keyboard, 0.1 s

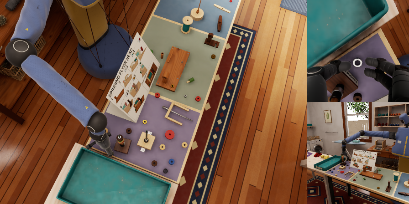R -215 1399 291, 1 100 0, -51 1 86, 33, tips 0 -28 158, 15 27 160, -15 27 160. Base. Camera 1430, 3 93 36, 100 -3 0

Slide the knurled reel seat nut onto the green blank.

> a1 f1 e1
